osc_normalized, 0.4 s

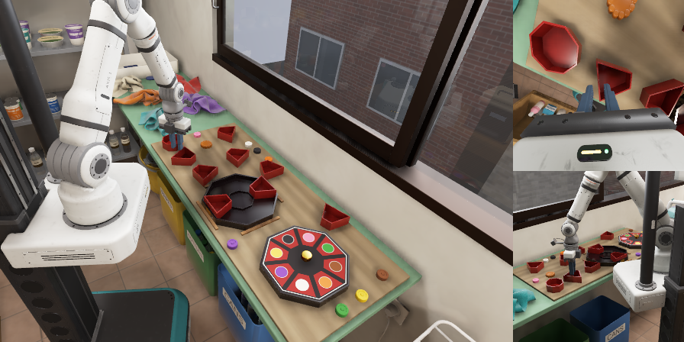R 241 390 898, 0 -1 -100, 89 -46 0, 20. Base. Camera 397 -691 1601, 12 79 -61, 99 -10 6

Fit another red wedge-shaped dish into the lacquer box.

[0.004, 0.003, -0.008, 0.002, -0.003, 0.005, 0.64, 0.000, 0.000, 0.000]
